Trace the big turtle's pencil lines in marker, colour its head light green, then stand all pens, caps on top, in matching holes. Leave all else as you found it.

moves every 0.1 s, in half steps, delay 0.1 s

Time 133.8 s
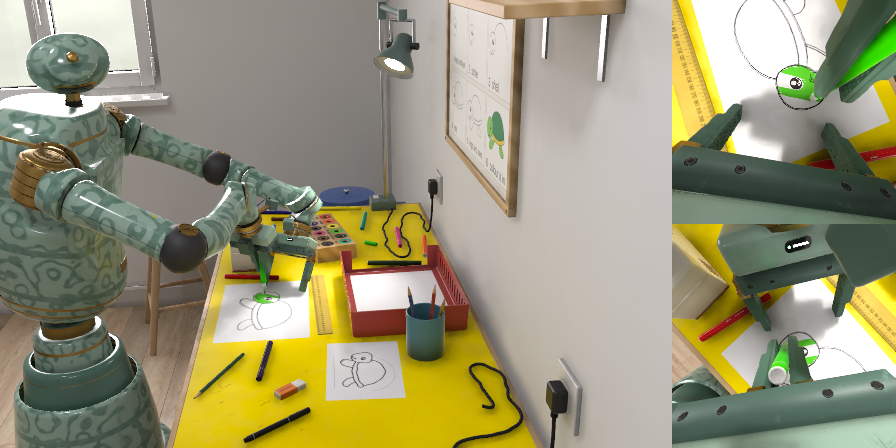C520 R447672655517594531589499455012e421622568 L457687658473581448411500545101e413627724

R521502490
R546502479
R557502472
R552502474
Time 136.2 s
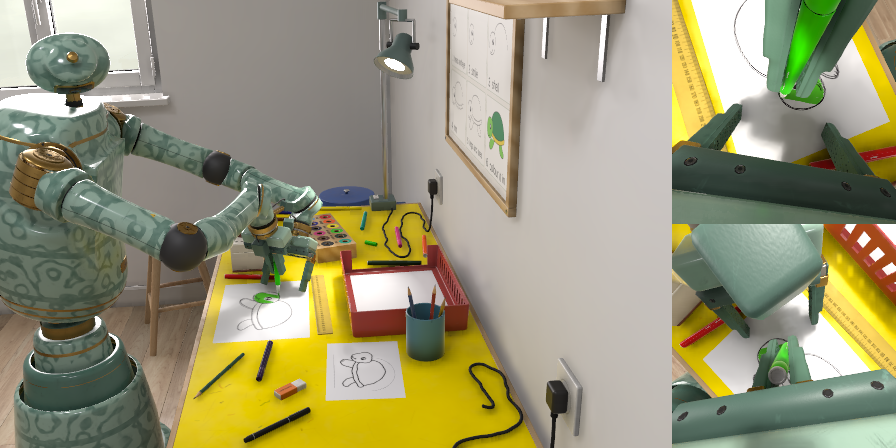C520 R457672651516594531589499455012e421621567 L457687658473581448411500545101e413627724

R451502527
R456502523
R470502517
R494502505
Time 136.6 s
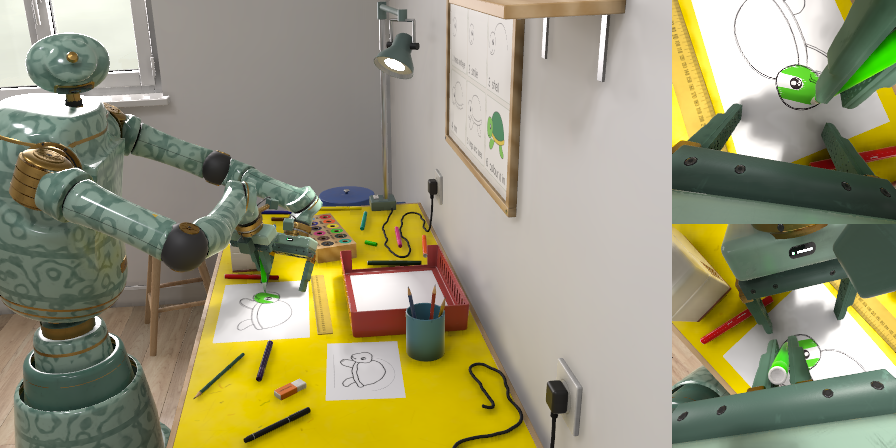C520 R448672656517594531589499455012e421622569 L457687658473581448411500545101e413627724

R519502492
R540502482
R550502477
R546502479
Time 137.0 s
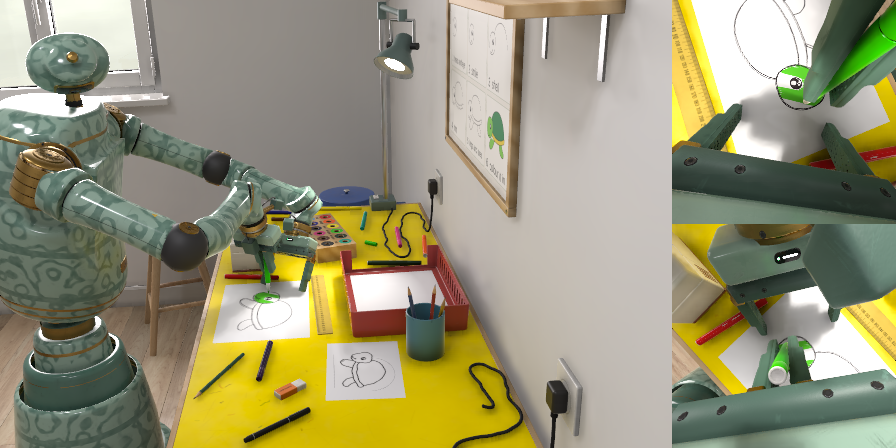C520 R452672654516594531589500455012e421622568 L457687658473581448411500545101e413627724

R533502486
R508502499
R485502510
R466502518
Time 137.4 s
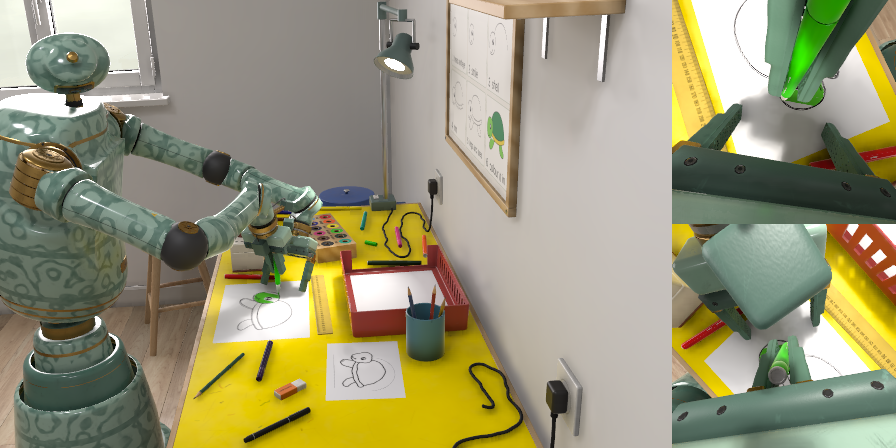C520 R457672652516594531589499455012e421621568 L457687658473581448411500545101e413627724

R456502523
R462502520
R473502515
R494502505
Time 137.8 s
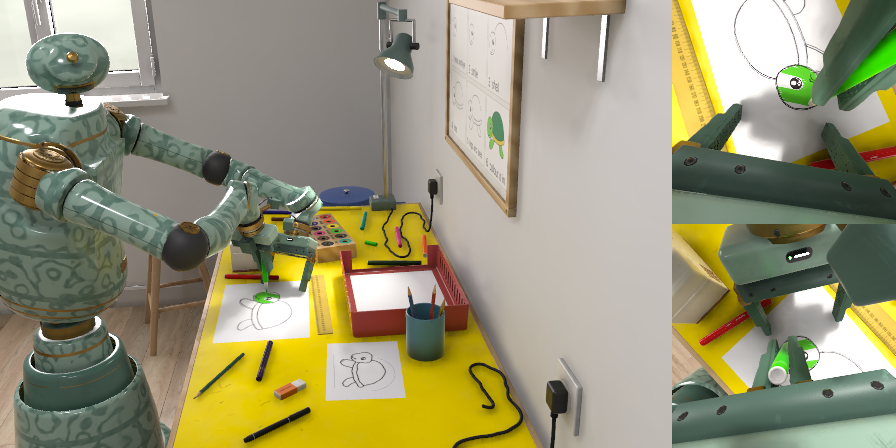C520 R449672656517594531589499455012e421622569 L457687658473581448411500545101e413627724

R517502494
R537502484
R544502479
R540502482
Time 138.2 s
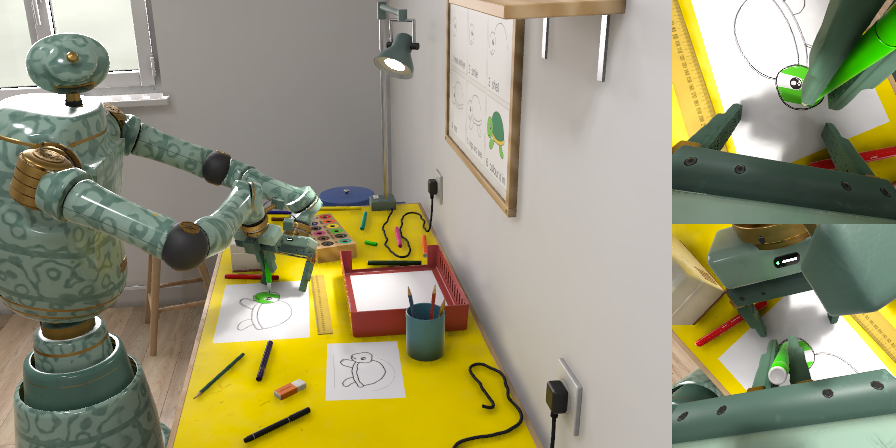C520 R453672655516594531589500455012e421622569 L457687658473581448411500545101e413627724

R527502487
R508502497
R489502509
R470502517
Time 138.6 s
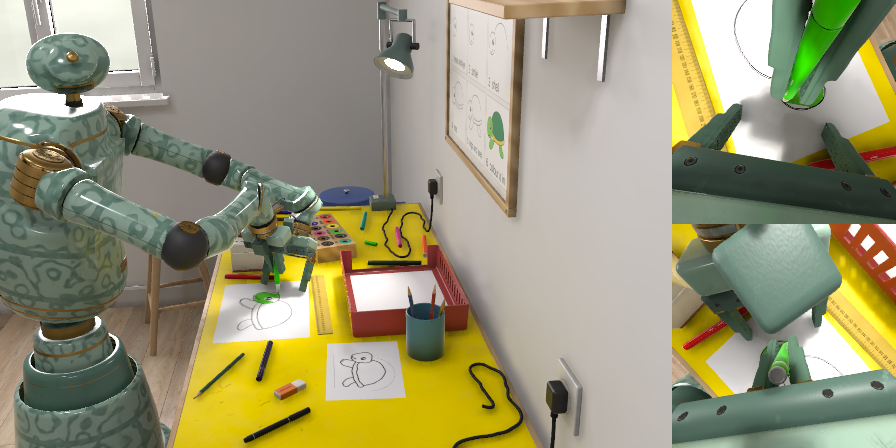C520 R457672653516594531589499455012e421621568 L457687658473581448411500545101e413627724

R462502520
R466502518
R479502512
R504502502
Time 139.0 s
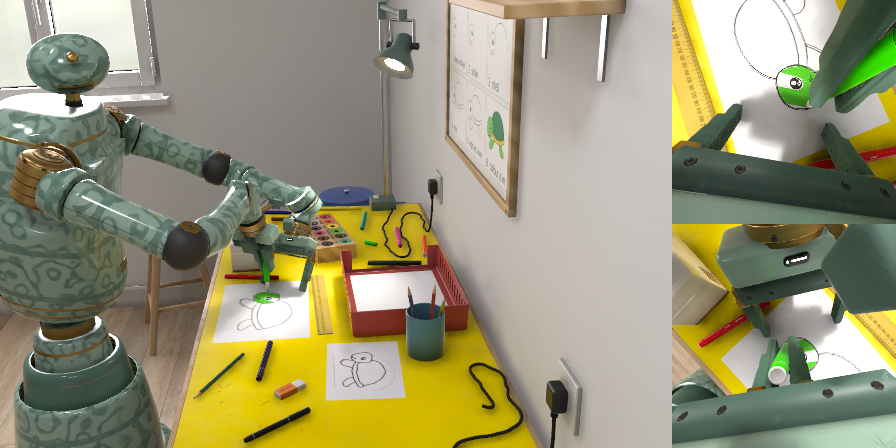C520 R450672656517594531589499455012e422622570 L457687658473581448411500545101e413627724

R529502489
R544502481
R540502482
R510502497
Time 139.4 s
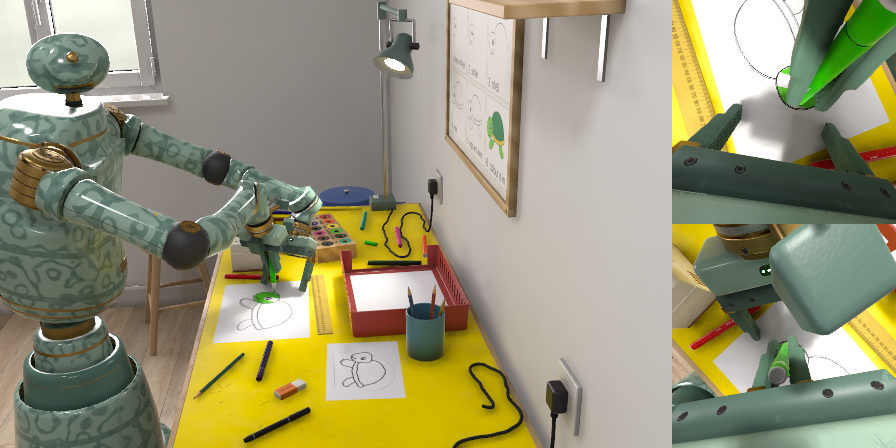C520 R455672654516594531589500455012e422621569 L457687658473581448411500545101e413627724

R481502512
R466502520
R468502518
R491502507
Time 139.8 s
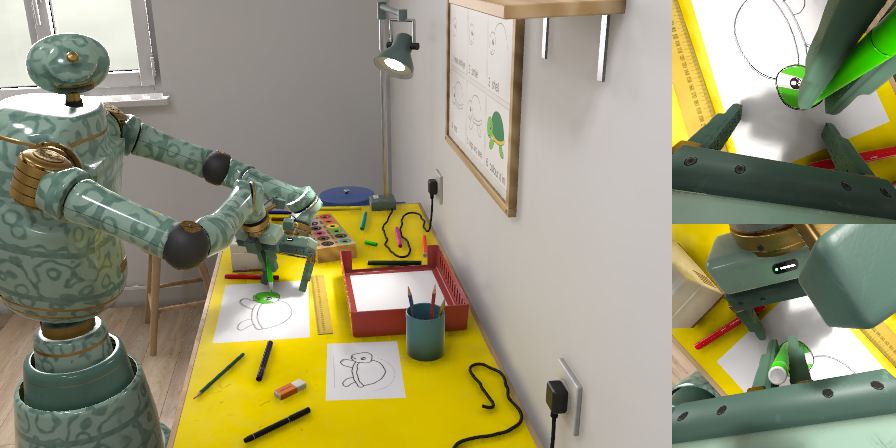C520 R452672656517594531589499455012e422622570 L457687658473581448411500545101e413627724

R516502496
R529502489
R529502487
R513502495
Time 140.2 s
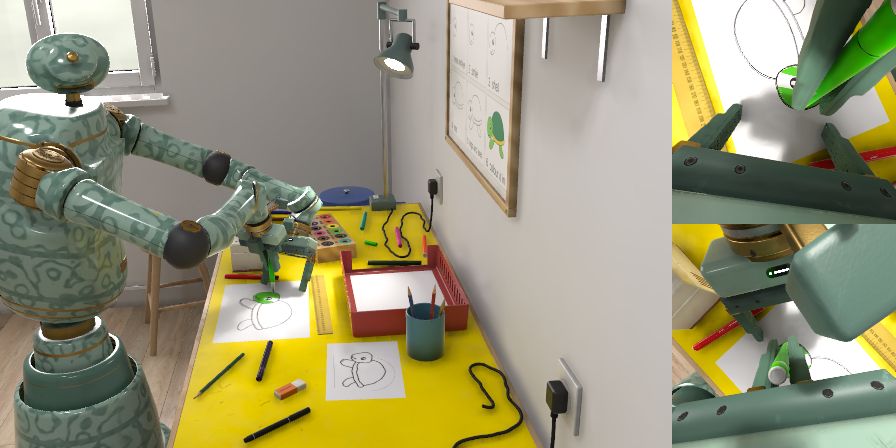C520 R455672655516594531589500455012e422621570 L457687658473581448411500545101e413627724

R500502504
R493502509
R489502507
R488502505
